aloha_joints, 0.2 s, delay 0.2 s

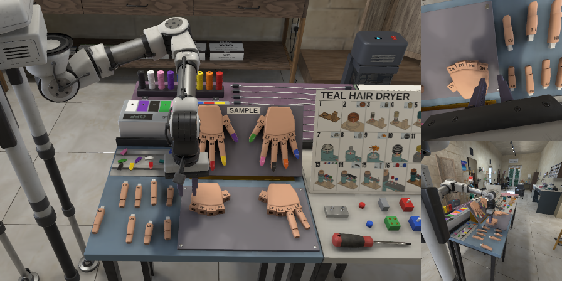R joints -9 102 96 118 -98 -80 -4, 521 -325 919, 1 1 -100, -97 23 0, 25. Torso joints 655. Base. Camera 350 -989 1665, 26 73 -64, 95 -32 2
[-0.161, 1.778, 1.677, 2.063, -1.703, -1.390, -0.072, 0.23, 0.655, 0.000, 0.000, 0.000]

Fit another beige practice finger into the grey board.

[-0.156, 1.805, 1.638, 2.344, -1.694, -1.366, -0.329, 0.23, 0.654, 0.000, 0.000, 0.000]
